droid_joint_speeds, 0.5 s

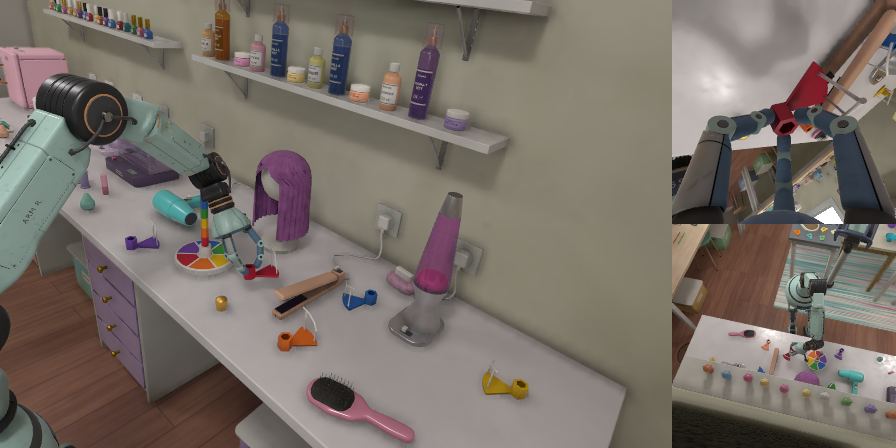R joints 1 27 91 -39 63 121, 489 -154 84, -11 -56 -82, -14 -81 57, 26, tips 0 -21 146, 19 10 146, -18 11 146. Torso joints 145. Base. Camera -255 -663 693, 83 32 -46, 42 -90 12

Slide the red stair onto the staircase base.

[-0.08, -0.31, 0.28, -0.29, -0.29, -0.36, 0.92, 0.000, 0.000, 0.000, 0.000, 0.000, 0.000, 0.000, 0.000, 0.000, 0.000, 0.000, 0.000, 0.000]
